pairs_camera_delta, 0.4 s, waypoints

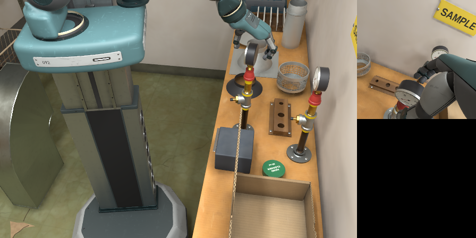R 206 -196 944, 6 46 89, 92 31 -23, 70, tips 15 4 125, 21 89 125, 4 89 125. Base. Camera 862, -5 -72 -70

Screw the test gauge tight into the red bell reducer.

position x=+19 y=-7 z=-33 rotation rx=-14.8 ry=-16.1 rz=-11.9 thumb thumb_x=+0 thumb_y=-1 thumb_z=+0 index index_x=+0 index_y=+1 index_z=+0 middle middle_x=+0 middle_y=+1 middle_z=+0 | base forward=+0 left=+0 turn_left=+0.0
